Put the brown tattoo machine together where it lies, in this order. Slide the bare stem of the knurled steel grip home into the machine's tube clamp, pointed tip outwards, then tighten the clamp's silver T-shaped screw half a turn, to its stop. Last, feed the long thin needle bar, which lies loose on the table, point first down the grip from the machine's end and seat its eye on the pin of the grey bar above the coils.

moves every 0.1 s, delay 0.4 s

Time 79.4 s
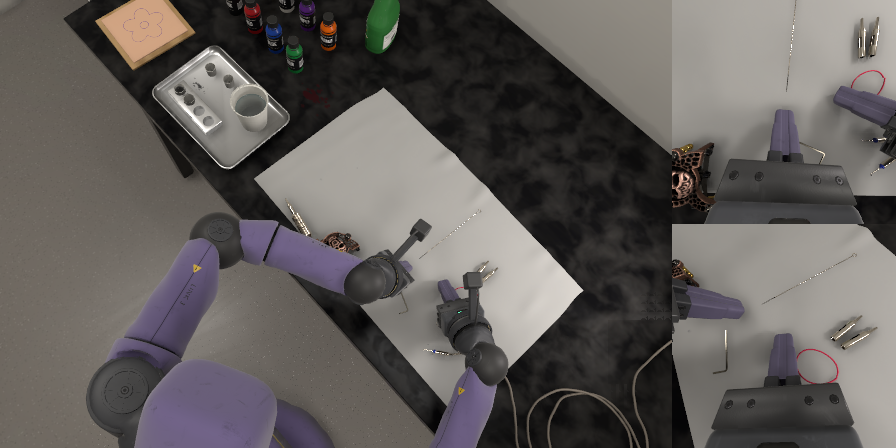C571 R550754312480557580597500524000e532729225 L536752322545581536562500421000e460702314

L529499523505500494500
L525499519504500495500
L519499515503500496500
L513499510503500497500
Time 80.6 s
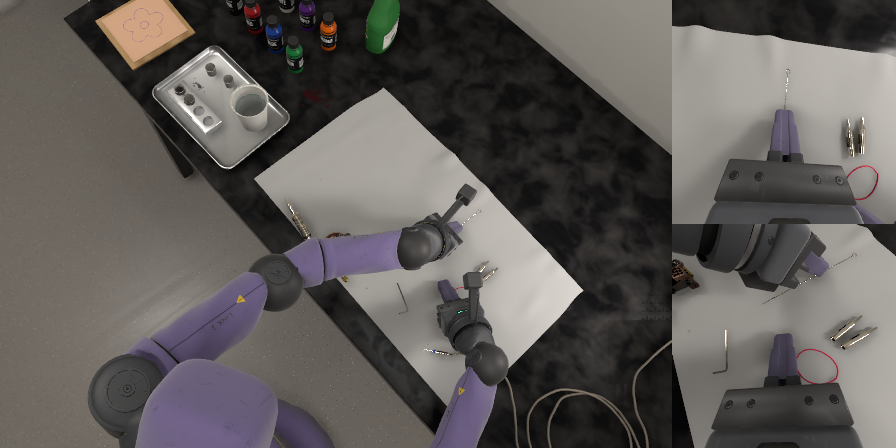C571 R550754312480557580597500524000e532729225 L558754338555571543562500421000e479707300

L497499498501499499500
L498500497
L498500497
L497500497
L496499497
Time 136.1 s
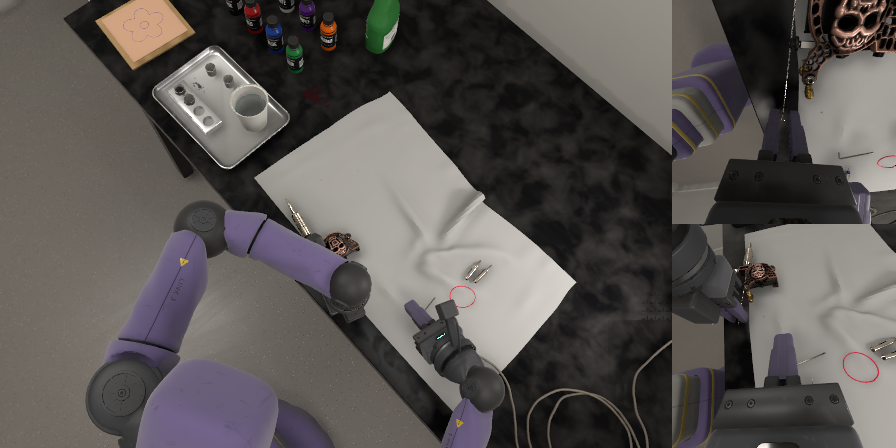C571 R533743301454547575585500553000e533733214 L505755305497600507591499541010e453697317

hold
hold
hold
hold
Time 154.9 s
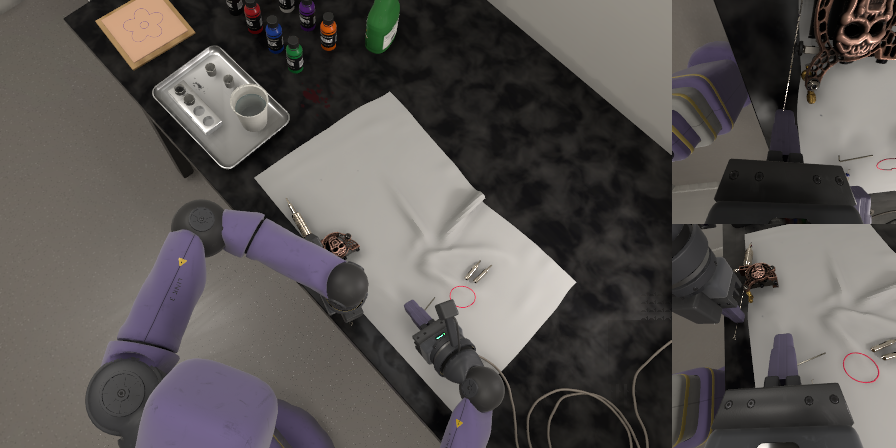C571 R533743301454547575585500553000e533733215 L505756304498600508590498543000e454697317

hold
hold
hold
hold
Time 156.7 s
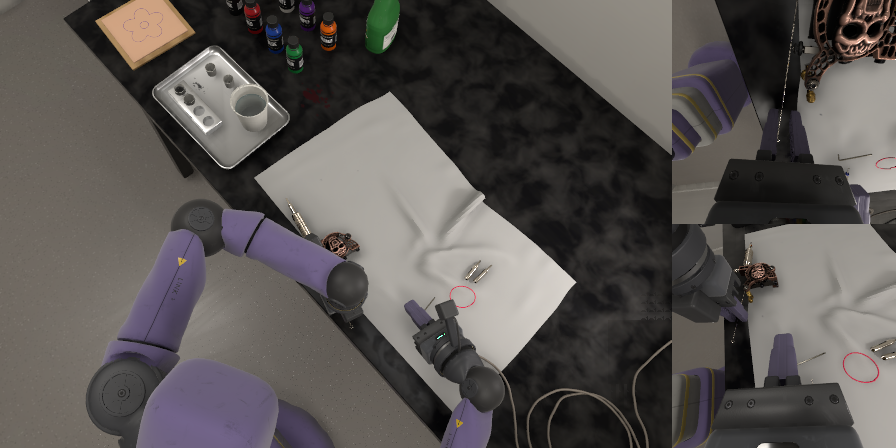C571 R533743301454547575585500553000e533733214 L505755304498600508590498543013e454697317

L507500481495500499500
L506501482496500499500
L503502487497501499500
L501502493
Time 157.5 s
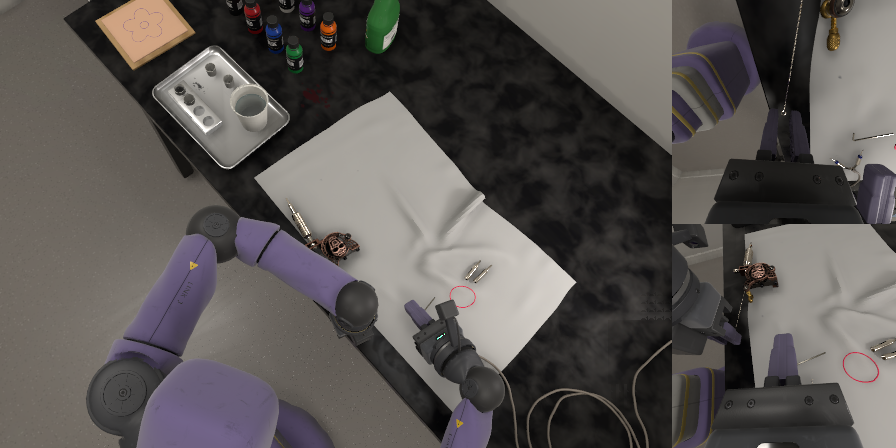C571 R533743301454547575585500553000e533733214 L510755293500600500591500542013e459698315

hold
L499501500
L499501500
hold
hold
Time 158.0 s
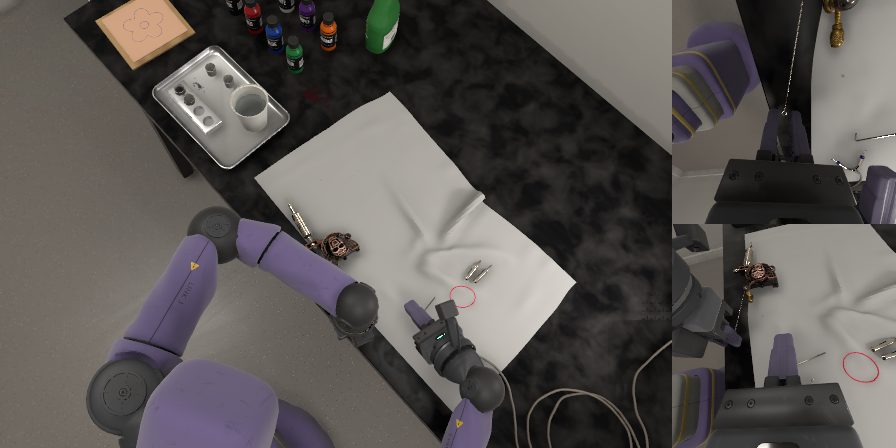C571 R533743301454547575585500553000e533733214 L510756293500600500591500542013e459699315

L499501499500500500497
hold
hold
L500500499500500500497
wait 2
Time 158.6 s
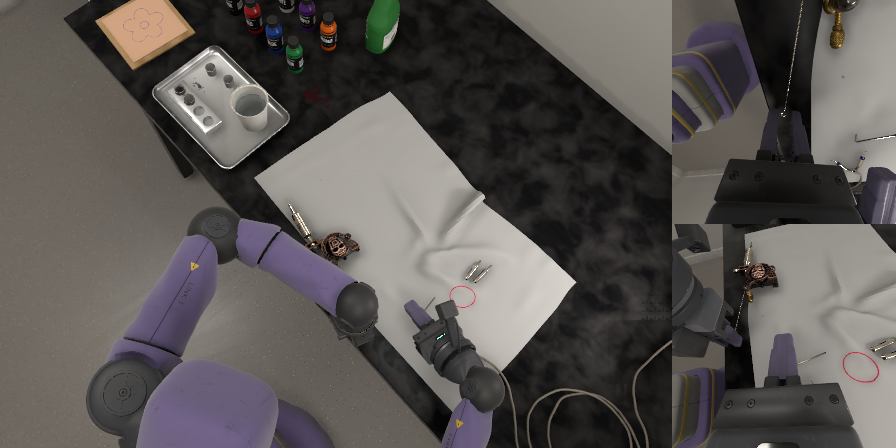C571 R533743301454547575585500553000e533733215 L510756293500600500591500542011e459699315

hold
hold
hold
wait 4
L500499499
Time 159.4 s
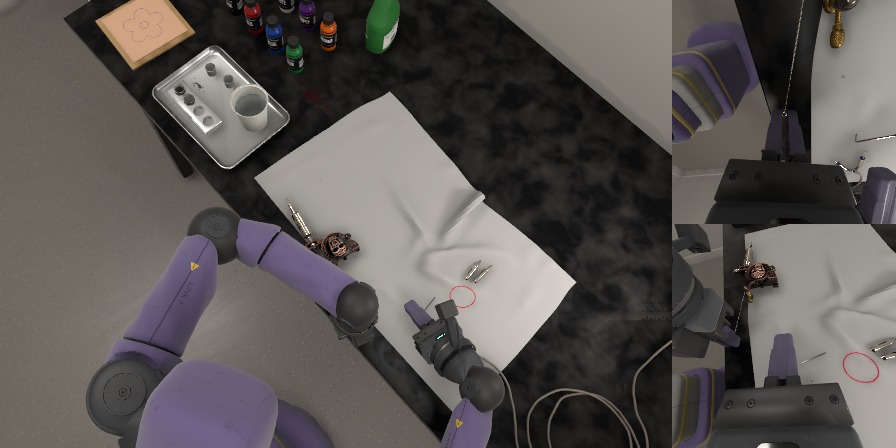C571 R533743301454547575585500553000e533733215 L510756293500600500591500542005e459699315

L500498498
hold
L499497497
L499497496
L500497495
L500498495
L500498495
hold
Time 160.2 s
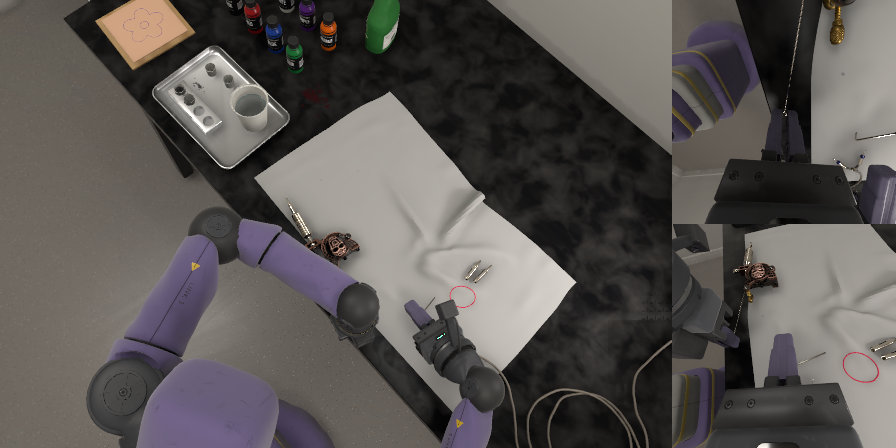C571 R533743301454547575585500553000e533733214 L510755292500600500591500542005e460698315

L499499498
hold
hold
L499498500
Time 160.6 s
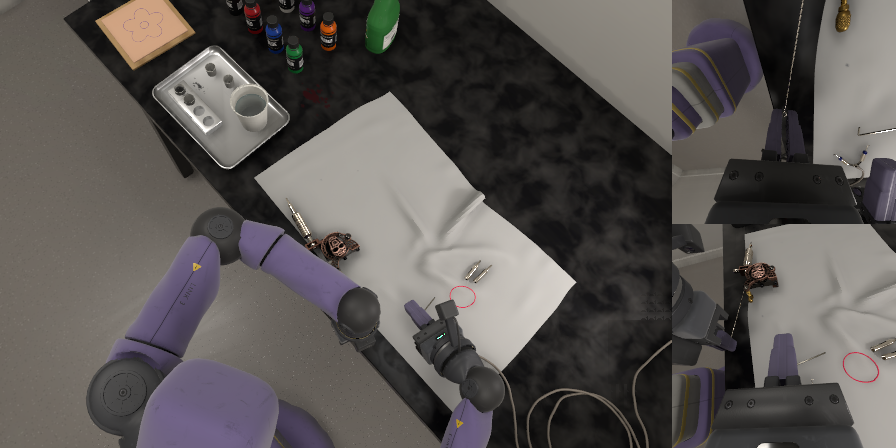C571 R533743301454547575585500553000e533733214 L510755290500600500591500542005e460698315

L498497500499500499500
L498495500497500498500
L499492500496500498500
L499490500494500497500
L498488501493500497500
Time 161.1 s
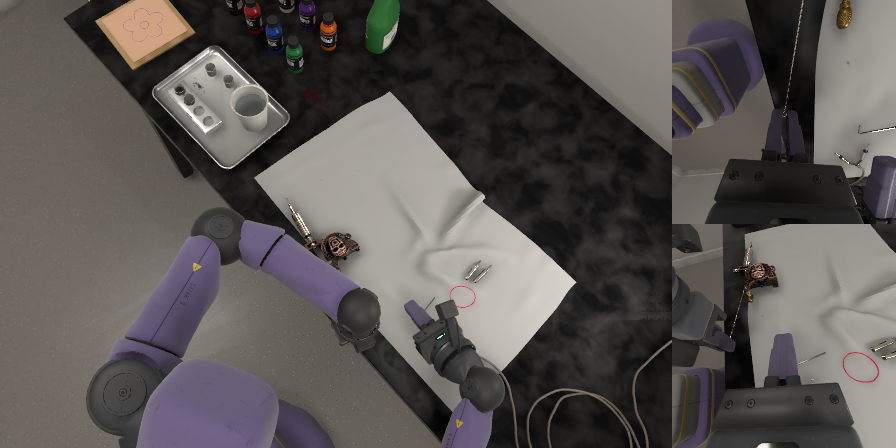C571 R533743301454547575585500553000e533733214 L510754291501600499591500542005e460698315

L498487502492500496500
L498486502491500496500
L497485503491500496500
L497484504490500495500
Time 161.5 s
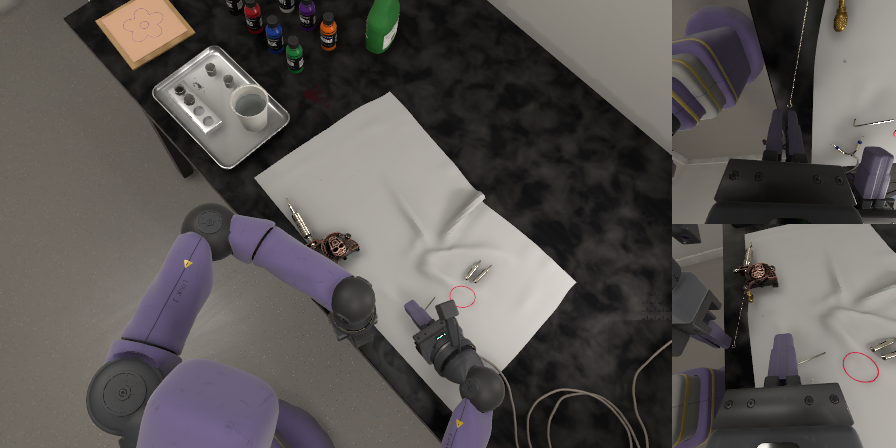C571 R533743301454547575585500553000e533733214 L510750291505599491591500542004e456697317

L497485505490499495500
L498486505491499496500
L498488504492499496500
L498489504493499496500
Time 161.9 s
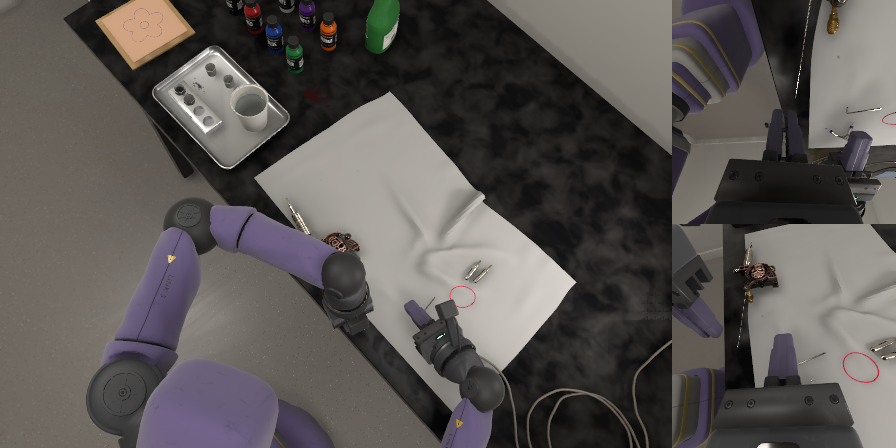C571 R533743301453547575585500553000e533733214 L509742293513596474590500543004e449697318

L499490505494498497500
L501492505494497498500
L502494503495496498500
L503496503497496498500
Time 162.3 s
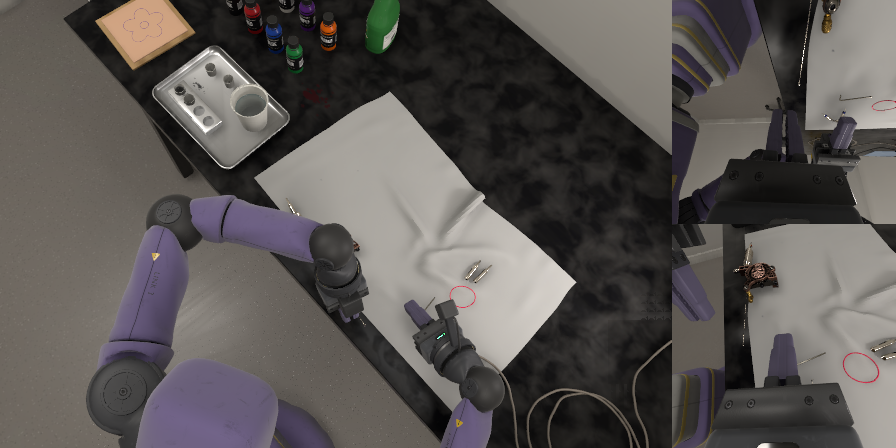C571 R533743301454547575585500553000e533733215 L508737296519591463590499544004e444697319

L503497503499495499500e502497500
L504498502500495500500
L504499501500496500500
L504500501500496500500
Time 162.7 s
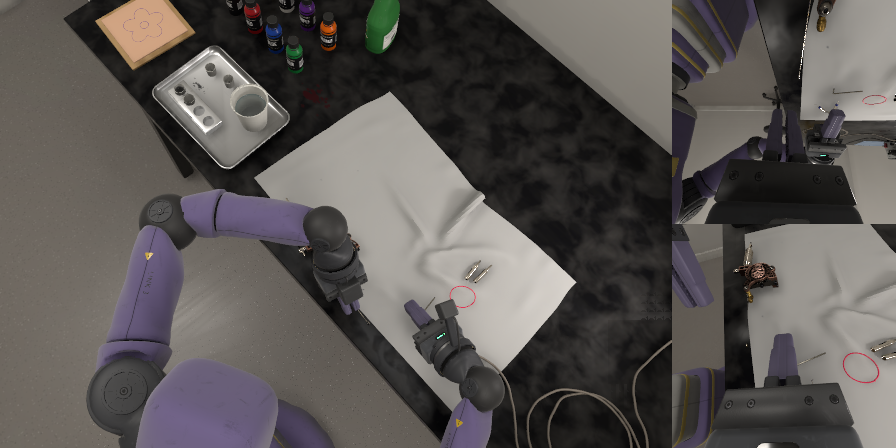C571 R533743301454547575585500553000e533733215 L510735298524588459587500550004e442697319

L502500501500496500500
L501499500
hold
hold
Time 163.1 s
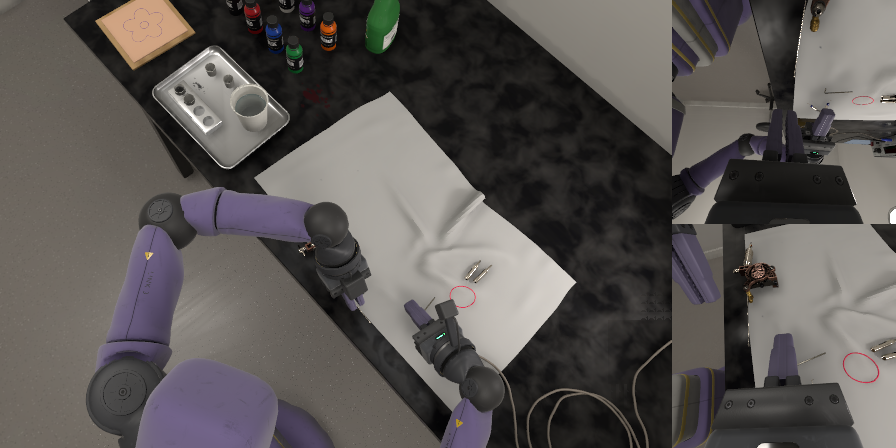C571 R533743301454547575585500553000e533733214 L512735299526588460583500555004e443696319

hold
hold
hold
hold
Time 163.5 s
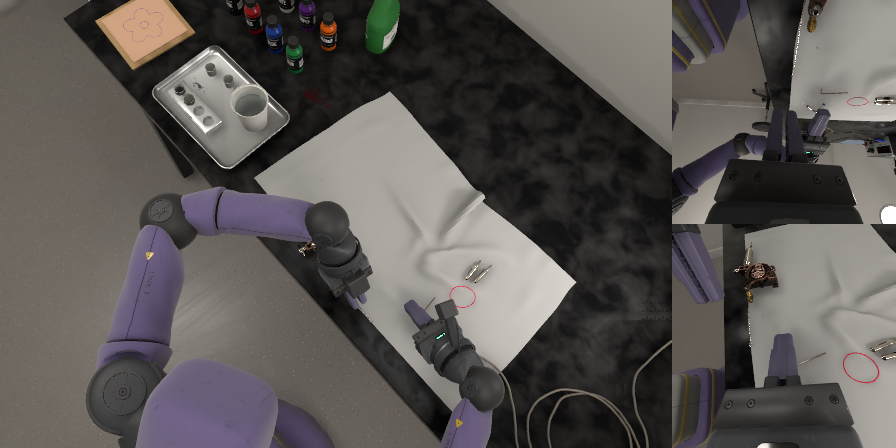C571 R533743301454547575585500553000e533733214 L512735300527588460583500556004e443696319

hold
hold
hold
hold
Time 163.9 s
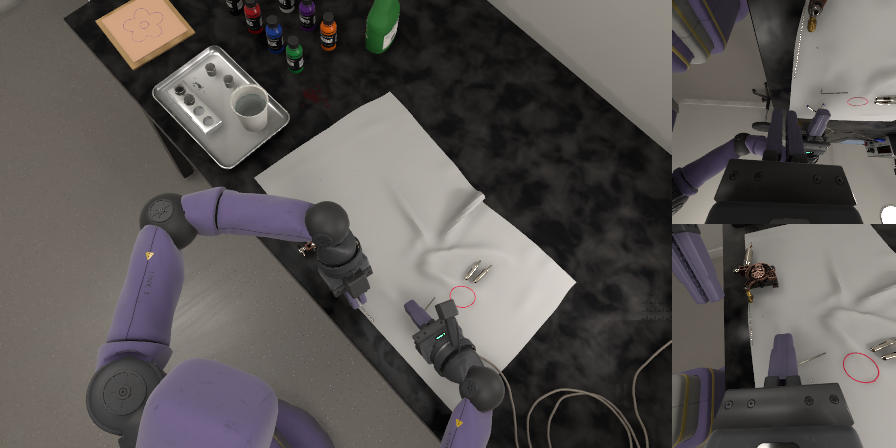C571 R533743301454547575585500553000e533733214 L512735300527588460583500556004e443696319

hold
hold
hold
hold
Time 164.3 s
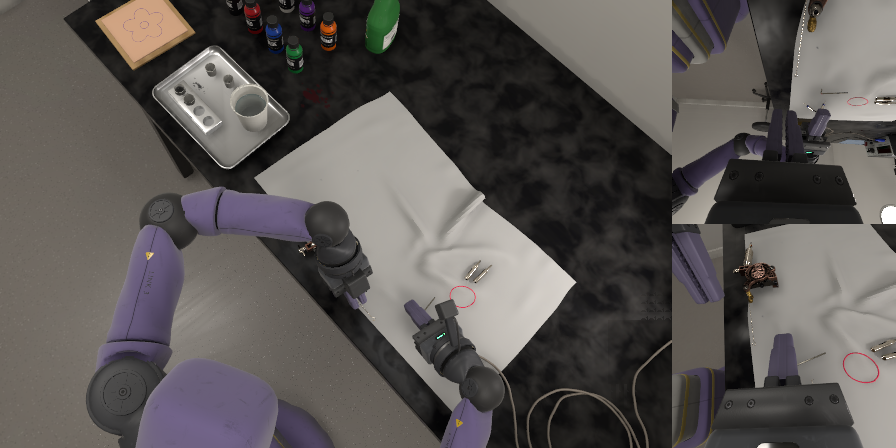C571 R533743301454547575585500553000e533733214 L512735300527588460583500556004e443696319

hold
hold
hold
hold
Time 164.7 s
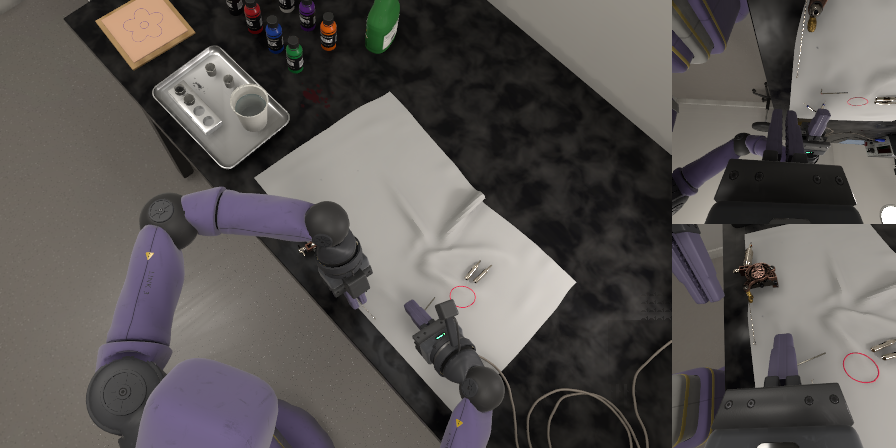C571 R533743301454547575585500553000e533733214 L512735300527588460583500556004e443696319

hold
hold
hold
hold
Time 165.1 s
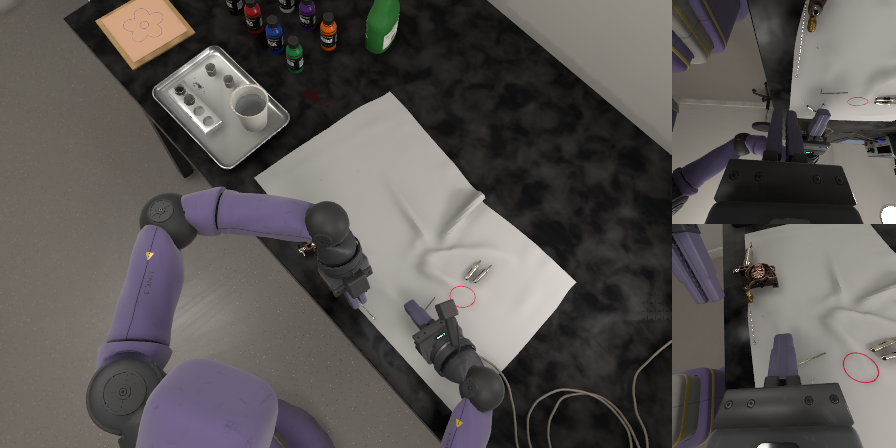C571 R533743301454547575585500553000e533733214 L512735300527588460583500556004e443696319

hold
hold
hold
hold
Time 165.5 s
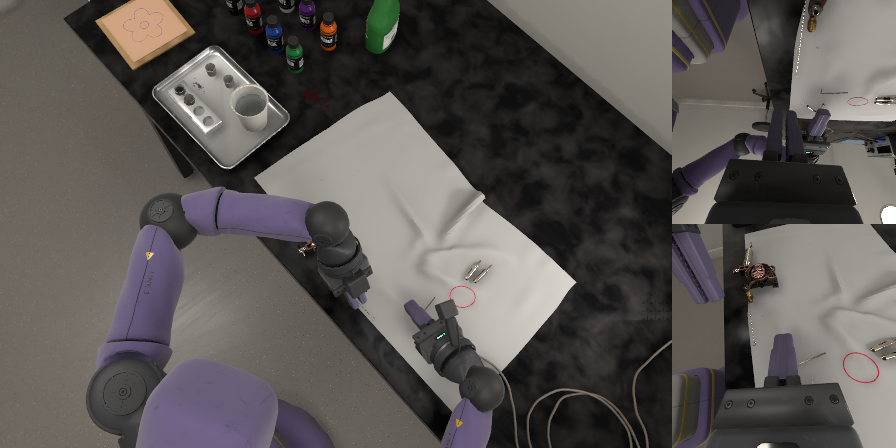C571 R533743301454547575585500553000e533733214 L512735300527588460583500556004e443696319

hold
hold
hold
hold
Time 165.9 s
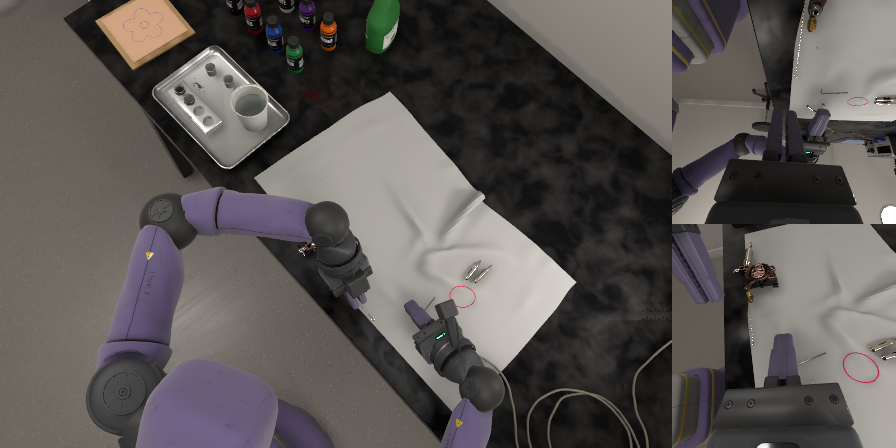C571 R533743301454547575585500553000e533733214 L512735300527588460583500556004e443696319

hold
L500502499502499501500
L500504500504499502500
L500507501507498503500
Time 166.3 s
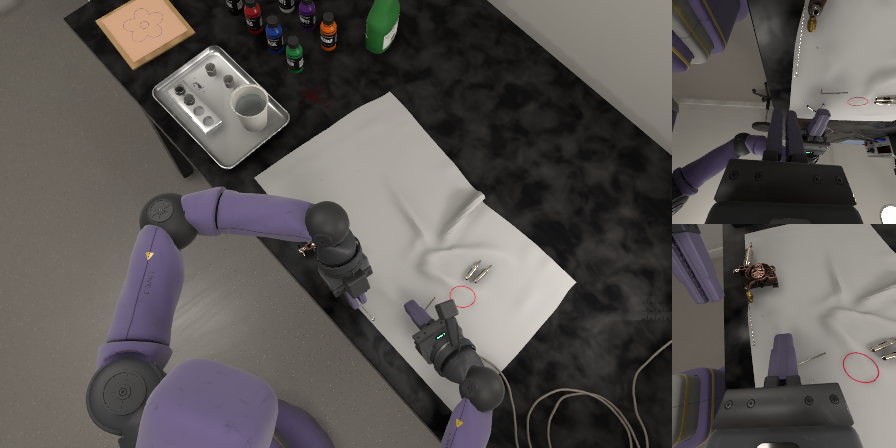C571 R533743301454547575585500553000e533733214 L512735300527588460583500556004e443696319

L500511502510497505500
L500515503513496507500
L501517503515495508500
L501516504515495507500
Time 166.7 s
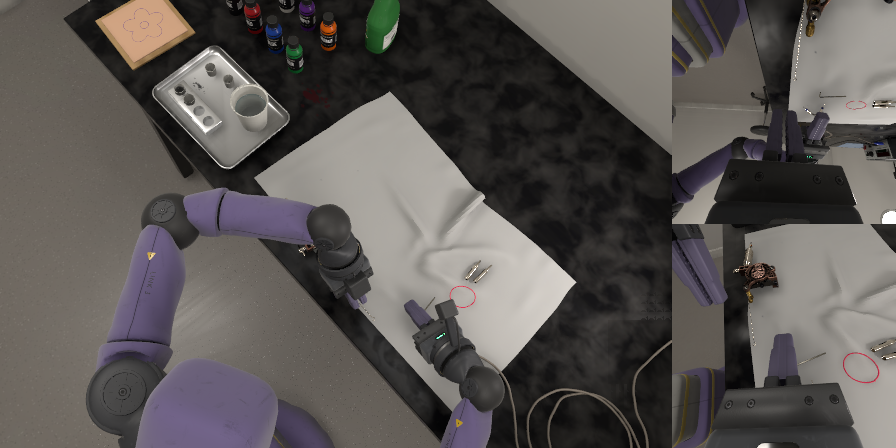C571 R533743301454547575585500553000e533733214 L512737300525591466582499558004e444696319

L500515504515495507500
L499514503513496507500
L499513503510497505500
L499513503507498503500
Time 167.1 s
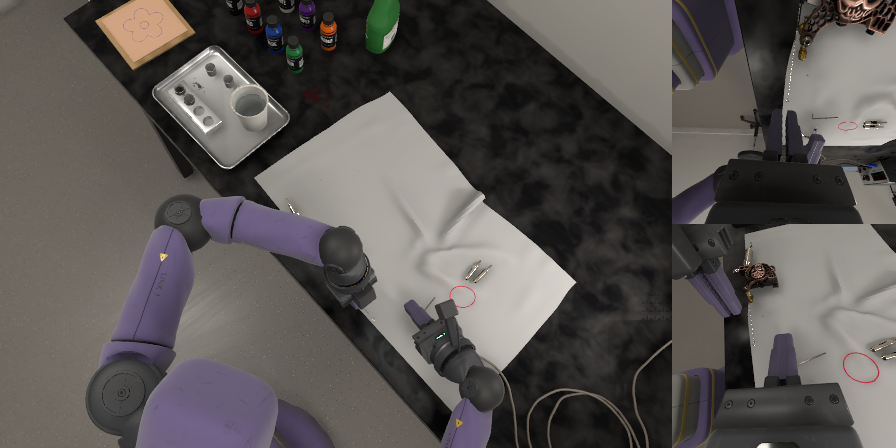C571 R533743301454547575585500553000e533733214 L513745302516598488578495563004e450695318

L497513503505499502500
L497510502
L497507501
L498503500
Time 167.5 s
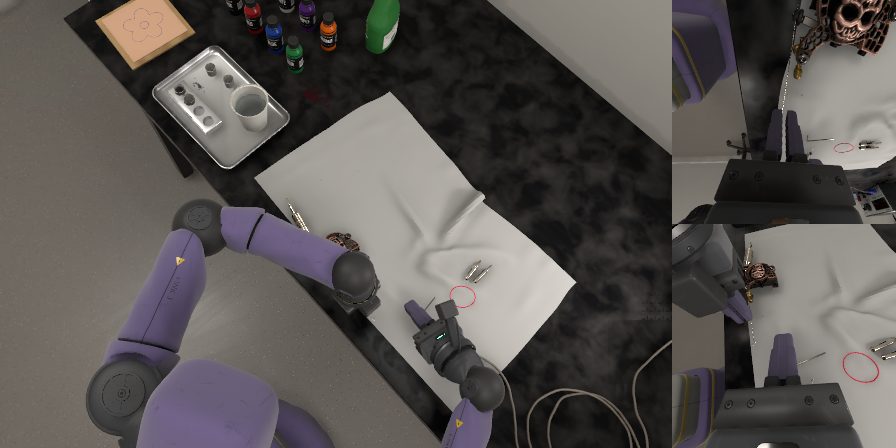C571 R533743301454547575585500553000e533733214 L513751304508600504575491566004e455696317

hold
hold
L497499497499500502508
L496499496498500503500e504497499
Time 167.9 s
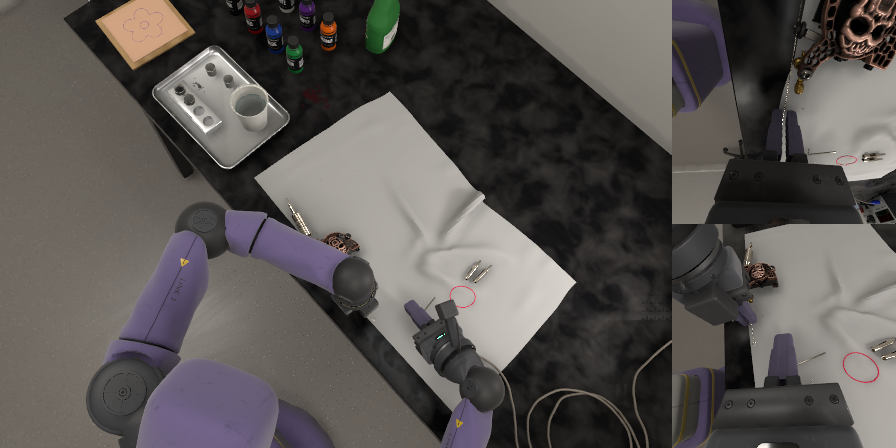C571 R533743301454547575585500553000e533733214 L512755305507600506575491566004e455698317

L497500498
hold
L499501499
L499502498
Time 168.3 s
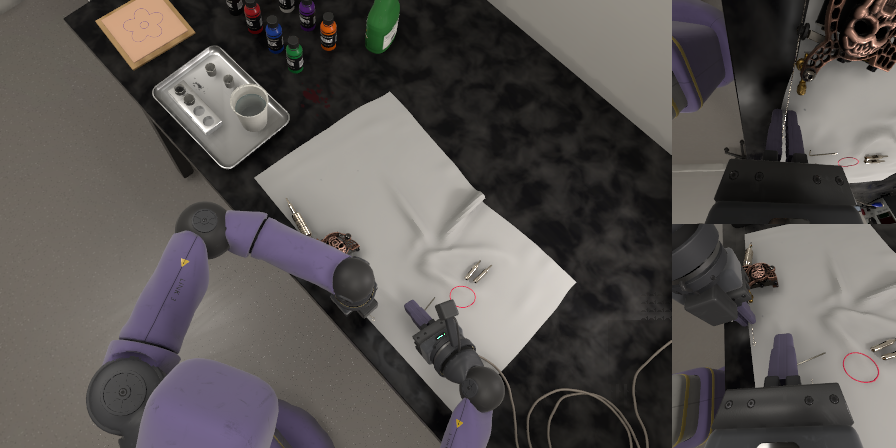C571 R533743301454547575585500553000e533733214 L511755304505600504575494566012e455697317

hold
L499500499
L498500498
L497500498500501500500
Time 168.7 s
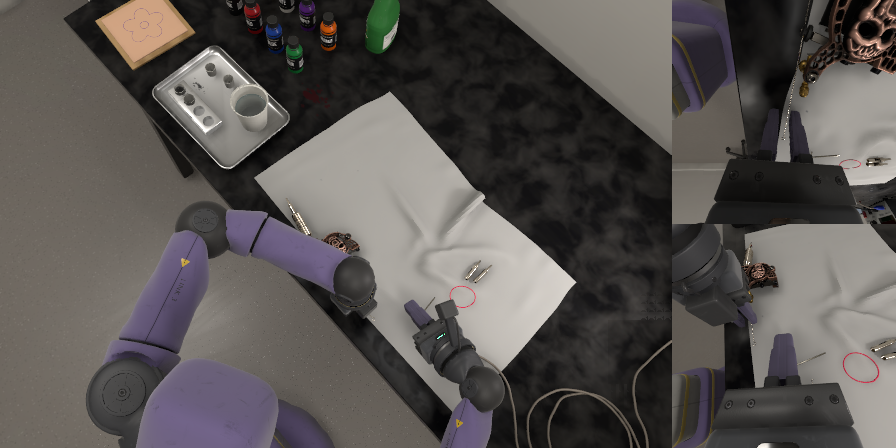C571 R533743301454547575585500553000e533733214 L511756304505600504575494566012e455697317

L497500497500503500500
L496500497500503500500
L496500497500503500500
L496500497500504501500
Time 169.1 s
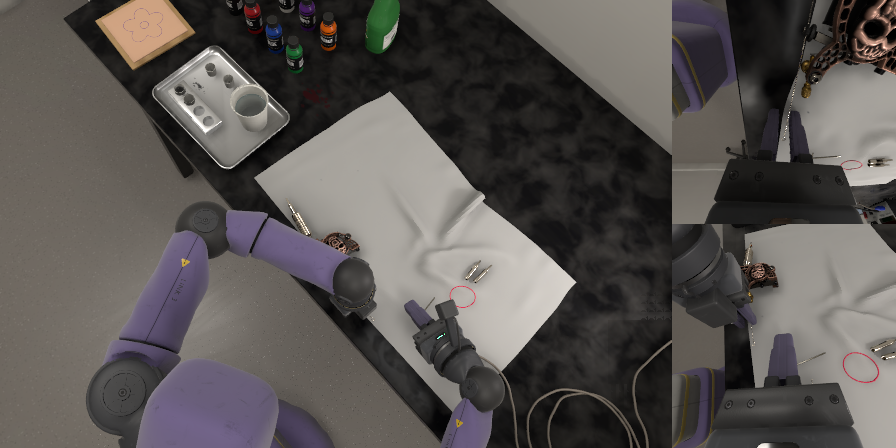C571 R533743301454547575585500553000e533733214 L510756304505600504576494565012e455698317

L496500497500504501500
L497500497499504501500
L497500498499504501500
L496500498500503501500
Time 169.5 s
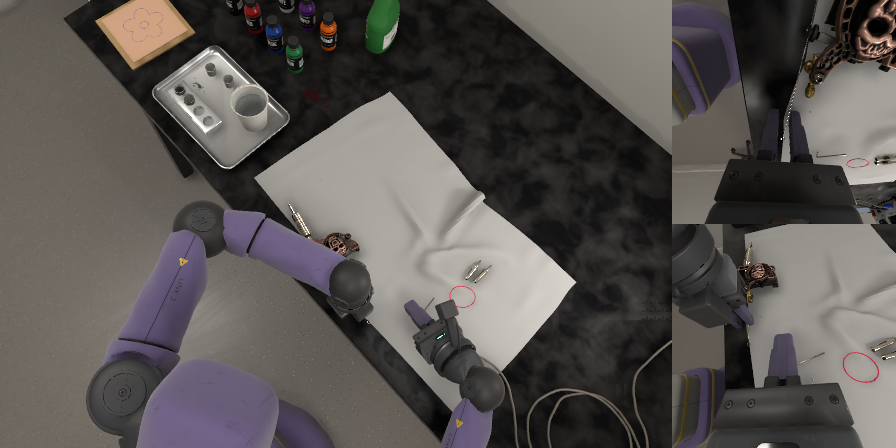C571 R533743301454547575585500553000e533733214 L509756303504600504579494560012e454698317

L496500497500503501500
L497500497499504501500
L497500497499504501500
L496501497499504502500
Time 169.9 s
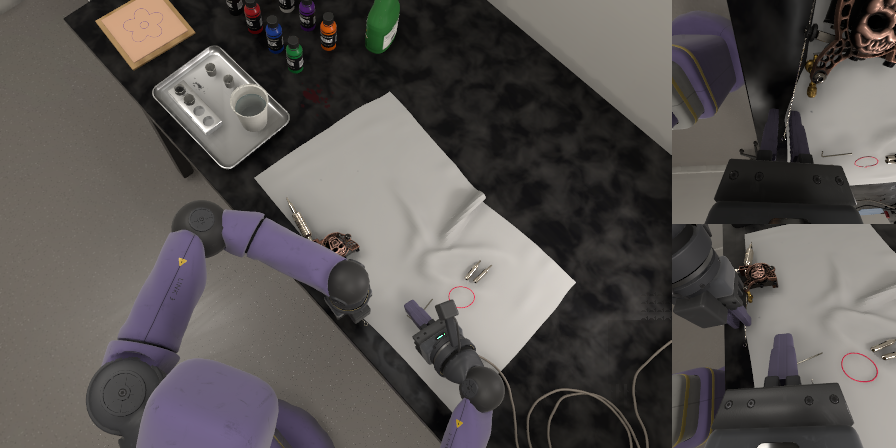C571 R533743301454547575585500553000e533733214 L508756303503600503582496557012e453698317

L496501497499504502500
L496501497499504502500
L495501498499505502500
L495501498499505501500
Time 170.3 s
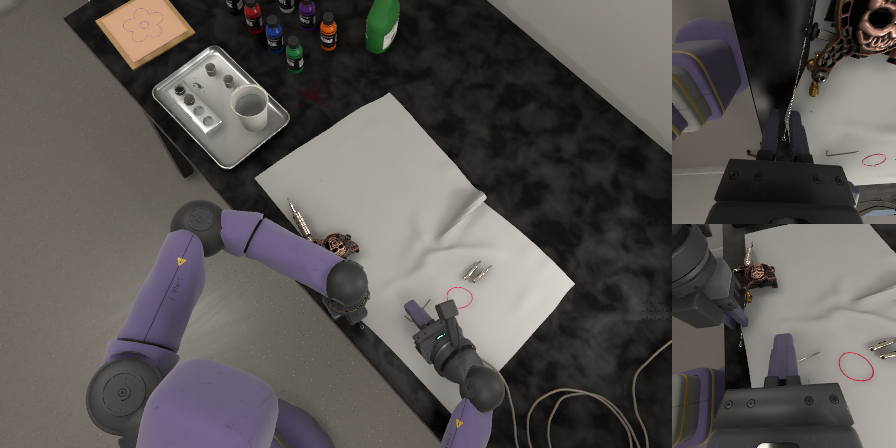C571 R533743301454547575585500553000e533733214 L507756302502600501586498552012e453698317

L495501497500504500500
L495501497500504500500
L496501498500504501500
L496501498500504501500
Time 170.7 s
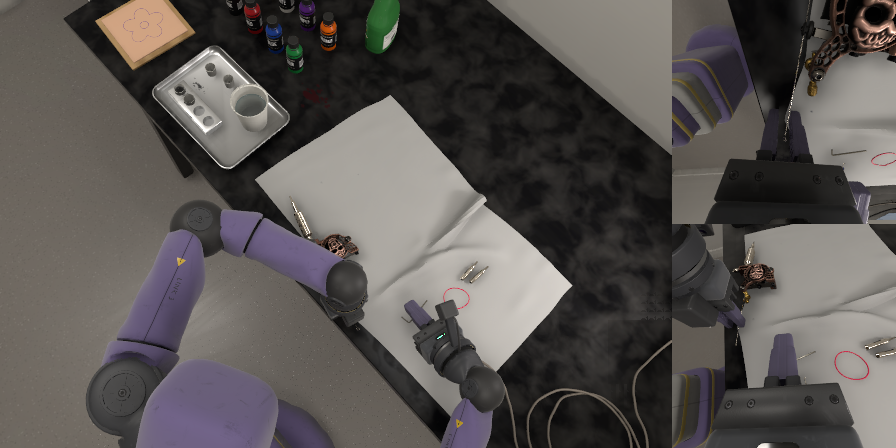C571 R533743301454547575585500553000e533733215 L505756301500600500589500545012e453698318

L496501498500503500500
L497501498500502500500
hold
hold
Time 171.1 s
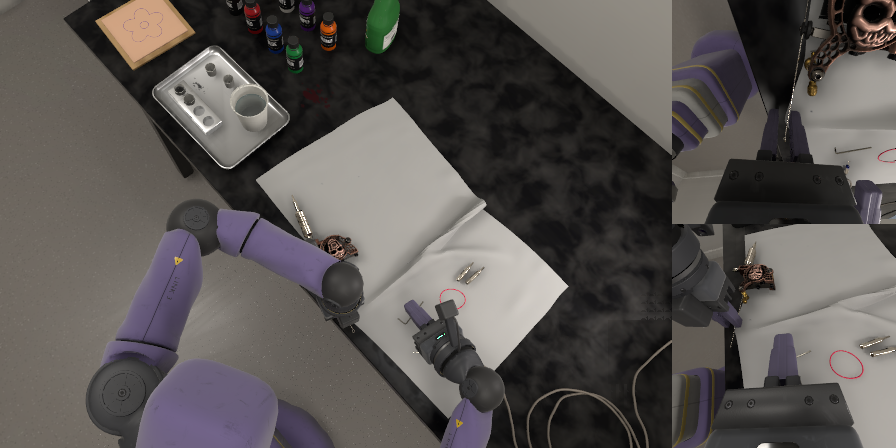C571 R533743301454547575585500553000e533733215 L504756301500600500592500540012e452697318

hold
hold
hold
hold
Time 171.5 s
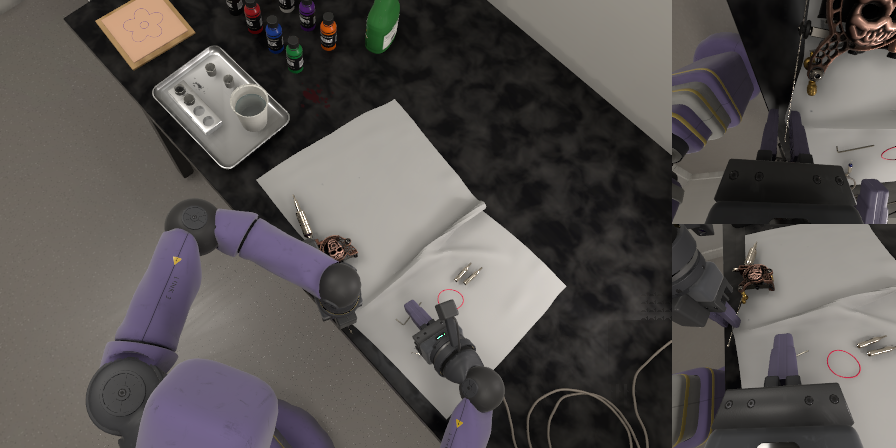C571 R533743301454547575585500553000e533733215 L504756300500600500592500538012e451697318

hold
hold
hold
hold
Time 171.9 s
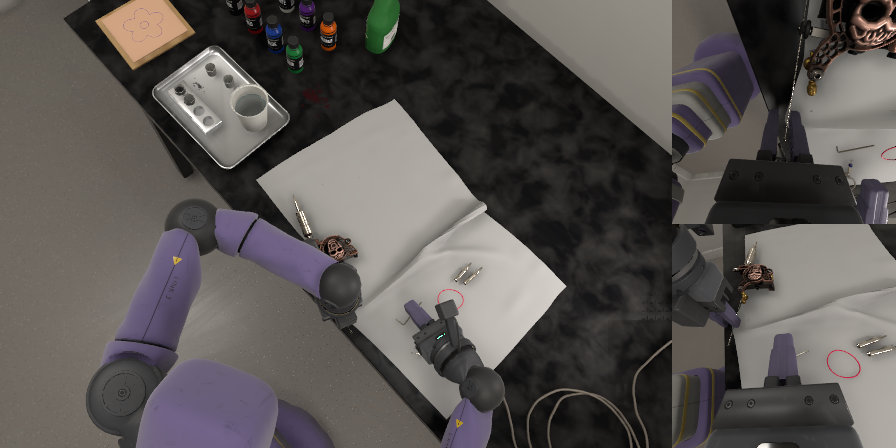C571 R533743301454547575585500553000e533733215 L504756300500600500592500538012e451697318

hold
hold
hold
hold
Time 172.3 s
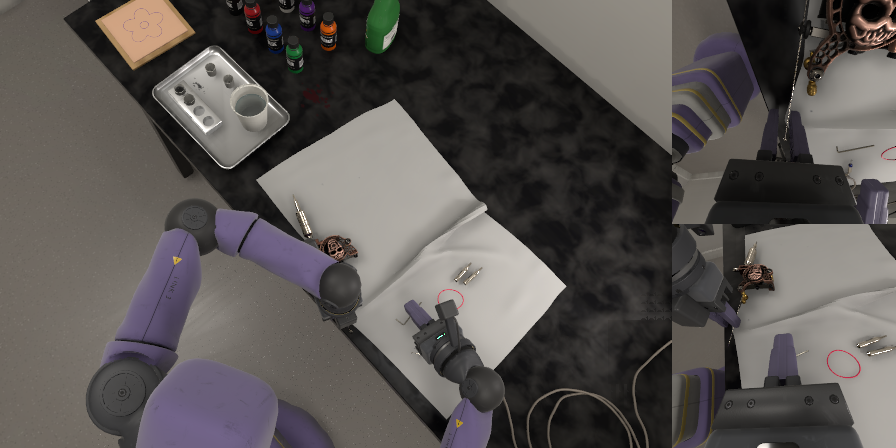C571 R533743301454547575585500553000e533733215 L504756300500600500592500538012e451697318

hold
hold
hold
hold
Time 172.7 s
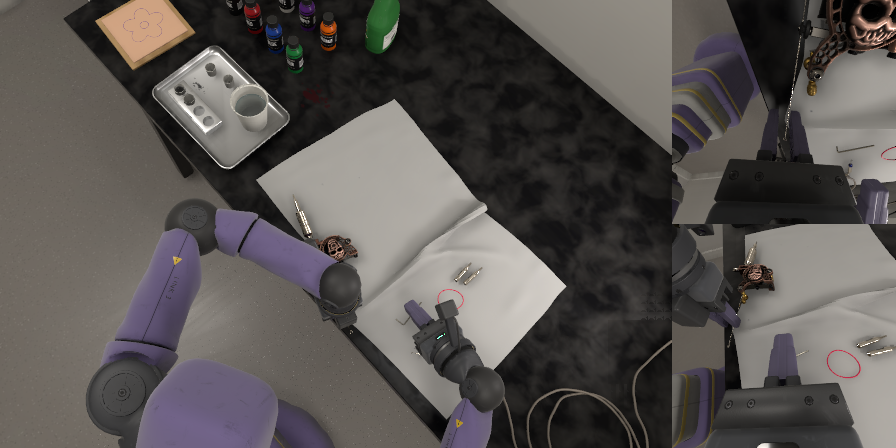C571 R533743301454547575585500553000e533733215 L504756300500600500592500538012e451697318

hold
hold
hold
L498500499
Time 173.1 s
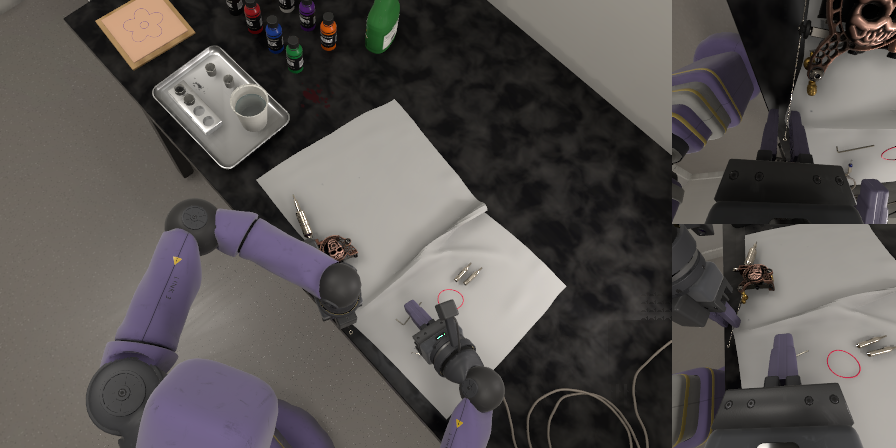C571 R533743301454547575585500553000e533733215 L504756300500600500592500538012e451697318

L498499499
L499495498
L501492497500499500500
L504494492500496500500
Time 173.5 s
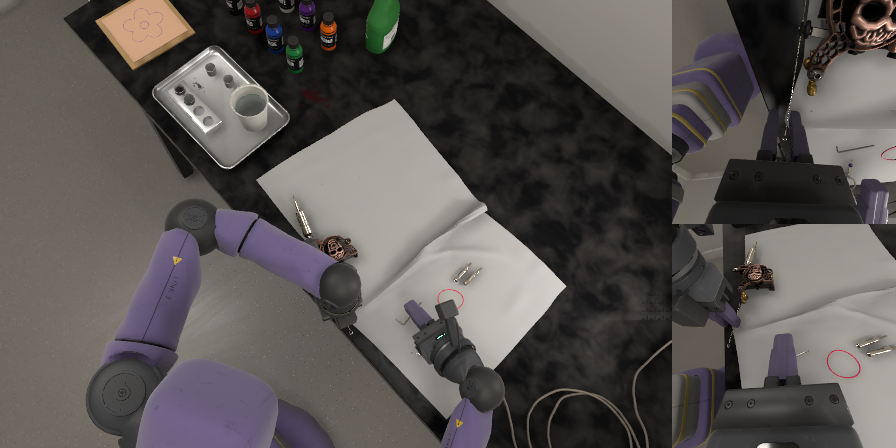C571 R533743301454547575585500553000e533733215 L503756300500600500592500538012e451697318

L507497487500493500500
L508499484500490500500
L509500482500489500500
L508500483500490500500
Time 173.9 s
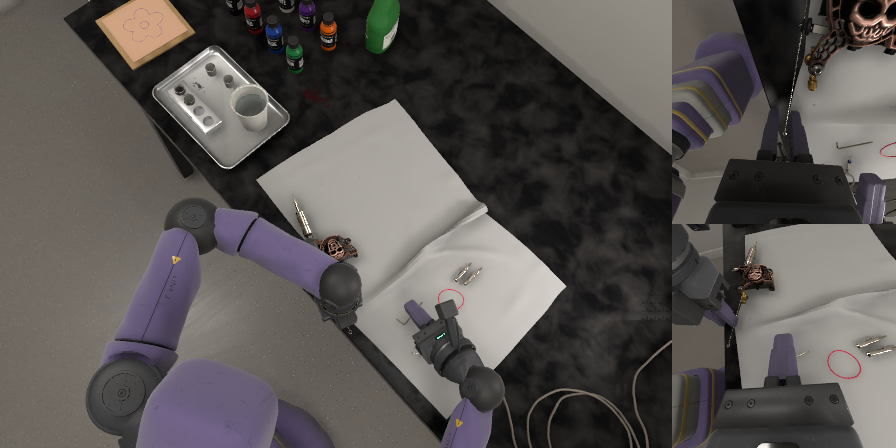C571 R533743301454547575585500553000e533733215 L504754299500600500591500541012e452697318

L506500487500492500500
L503502492500495500500
L501503496
L500502498
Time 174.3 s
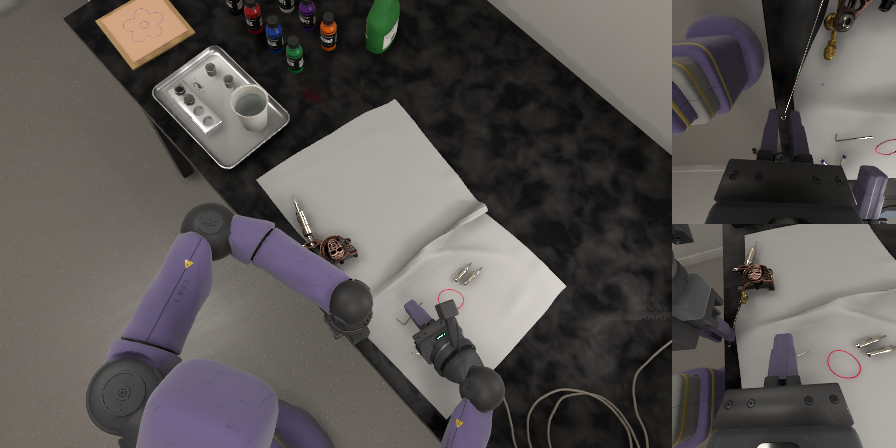C571 R533743301454547575585500553000e533733215 L509754291499600500583500556012e458697316

hold
hold
hold
hold
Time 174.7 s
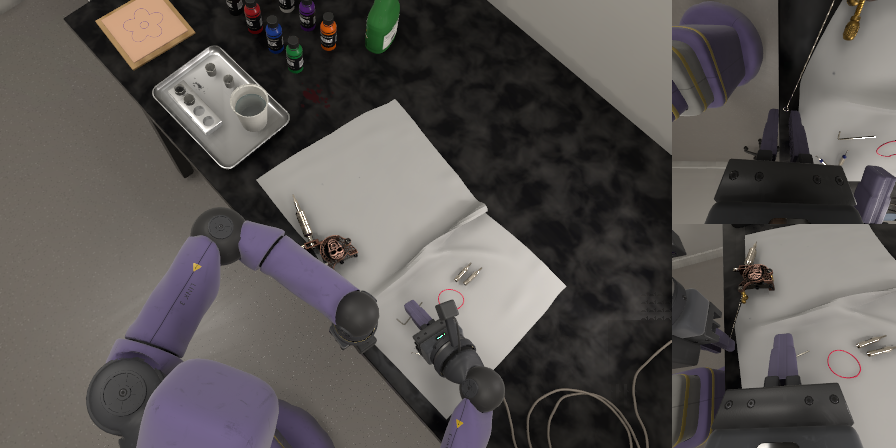C571 R533743301454547575585500553000e533733214 L510755290499600500581500558012e460698315

hold
hold
L499500500503500495500e498497501
L499500500505500491500
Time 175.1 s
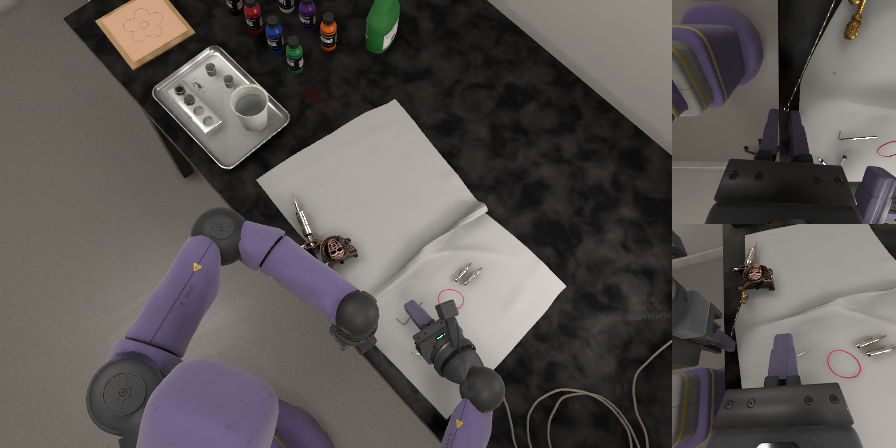C571 R533743301454547575585500553000e533733214 L510755290499600500581501558012e460698315

L498500500506500491500
L498501500505500493500
L499501499503500495500
L500501499502500497500
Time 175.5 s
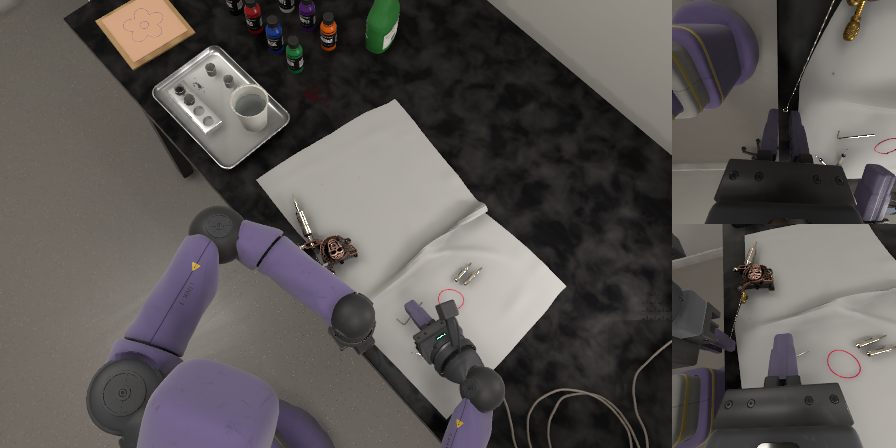C571 R533743301453547575585500553000e533733214 L510755290506600504581493558012e459697316

L499502499
hold
L498502499
hold
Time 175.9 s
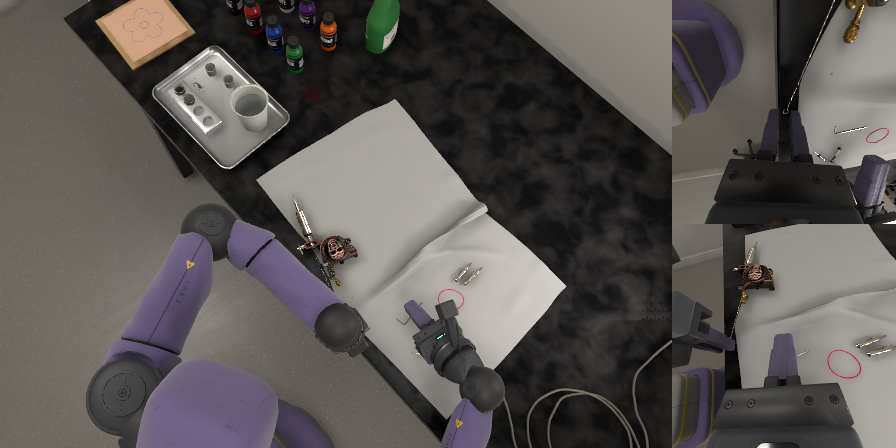C571 R533743301454547575585500553000e533733215 L509756290514598510580483557012e457698316

L497502498
L496502498
L495502497
L494502497
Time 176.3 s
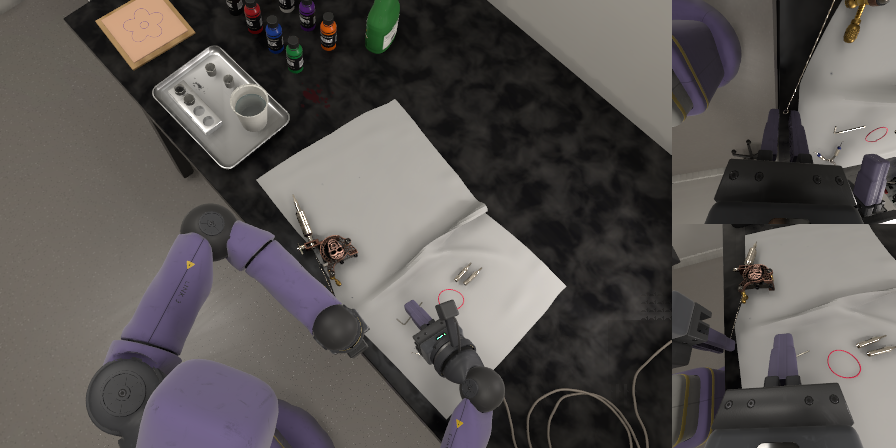C571 R533743301454547575585500553000e533733215 L509756290515598510580482557011e457698316

L495501498
L496501498
L496501498
L495501498
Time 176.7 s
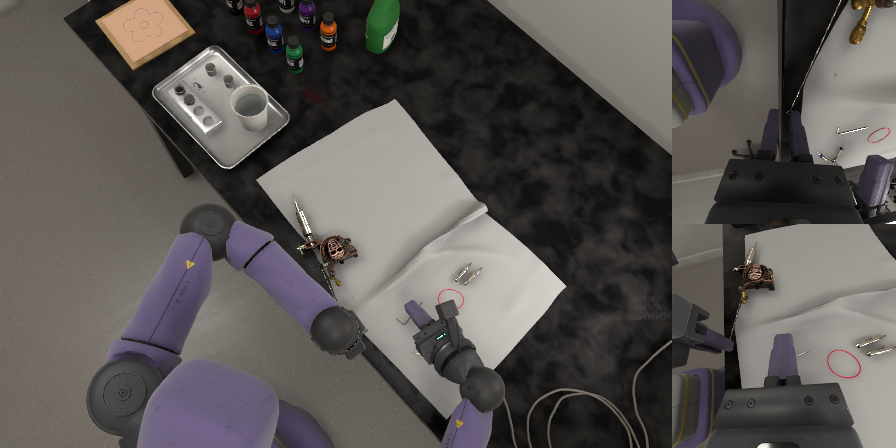C571 R533743301454547575585500553000e533733214 L508756289515598510580482557012e456698316

L495501498
L496501498
hold
L498501499
